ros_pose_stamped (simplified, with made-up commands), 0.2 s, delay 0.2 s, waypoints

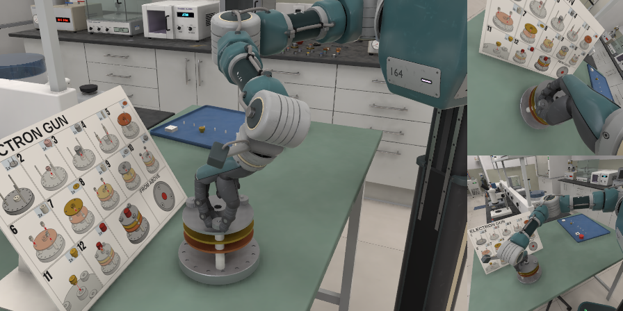R 549 54 120, 1 2 -100, 38 -93 -2, 15, tips 19 31 124, 24 59 126, 7 62 125, -10 43 56, -22 42 51. Base. Camera 804 636 523, -40 -82 -41, -90 44 -1
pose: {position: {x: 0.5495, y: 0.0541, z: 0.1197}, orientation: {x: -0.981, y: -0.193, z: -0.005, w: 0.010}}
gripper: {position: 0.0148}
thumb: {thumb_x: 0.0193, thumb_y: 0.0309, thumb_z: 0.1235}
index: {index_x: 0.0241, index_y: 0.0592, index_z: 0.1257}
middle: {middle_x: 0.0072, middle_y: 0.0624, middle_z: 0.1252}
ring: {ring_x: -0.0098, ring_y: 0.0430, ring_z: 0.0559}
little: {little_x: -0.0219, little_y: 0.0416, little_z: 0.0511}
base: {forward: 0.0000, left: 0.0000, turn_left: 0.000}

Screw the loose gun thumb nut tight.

pose: {position: {x: 0.5482, y: 0.0536, z: 0.1204}, orientation: {x: -0.981, y: -0.193, z: -0.005, w: 0.010}}
gripper: {position: 0.0001}
thumb: {thumb_x: 0.0147, thumb_y: 0.0416, thumb_z: 0.1203}
index: {index_x: 0.0217, index_y: 0.0492, index_z: 0.1224}
middle: {middle_x: 0.0057, middle_y: 0.0530, middle_z: 0.1216}
ring: {ring_x: -0.0099, ring_y: 0.0432, ring_z: 0.0555}
little: {little_x: -0.0212, little_y: 0.0407, little_z: 0.0519}
base: {forward: -0.0003, left: 0.0000, turn_left: 0.001}
